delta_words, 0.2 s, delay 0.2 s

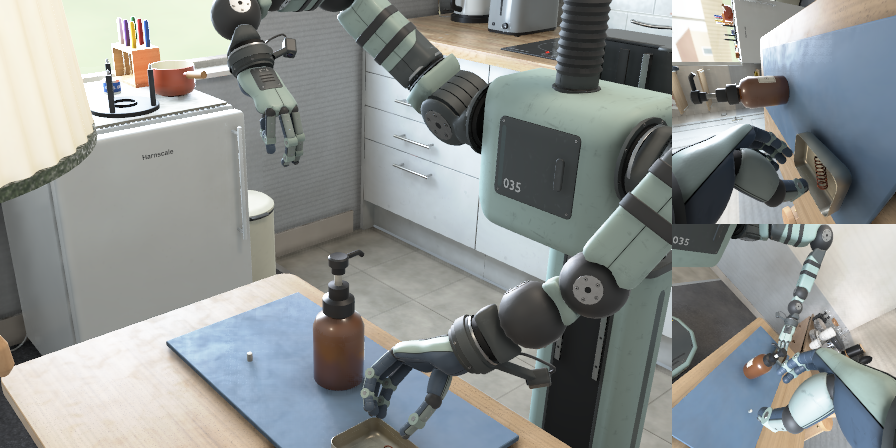R -78 336 1013, 0 100 -1, 53 -1 -85, 44, tips 12 11 104, 20 67 105, 5 67 106, -8 34 55. L 64 551 702, -51 76 -40, 61 0 -79, 32, tips 13 -16 104, 17 -60 105, 3 -61 105, -11 -59 102. Base. Camera 1417, 0 40 91, 100 0 0

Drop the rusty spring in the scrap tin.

R away 1 open 1t499500501i500500500m500500500r500500500 L right 15 up 78 away 13 tipaway 8 tipright 10 open 17t500509500i500489500m500491500r500488500 B500500500
